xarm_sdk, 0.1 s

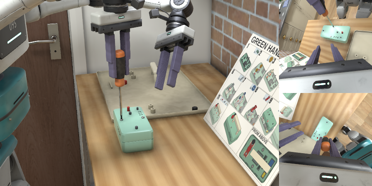R 392 86 208, -1 1 -100, -78 -62 0, 29. L 516 156 146, -20 -62 -75, -62 68 -40, 46. Base. Camera 529 -1031 574, -7 93 -36, 100 6 -3
right.set_servo_cartesian([392.4, 86.4, 208.0, 180.0, 0.4, -51.5])
right.set_gripper_position(191)
left.set_servo_cartesian([516.1, 155.7, 145.9, -152.4, -31.6, -153.0])
left.set_gripper_position(308)
base.move(0.0, 0.0, 0.0)

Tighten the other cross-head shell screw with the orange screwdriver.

right.set_servo_cartesian([392.3, 86.9, 206.5, 180.3, 0.0, -73.0])
right.set_gripper_position(5)
left.set_servo_cartesian([516.7, 155.9, 145.4, -152.4, -31.6, -153.0])
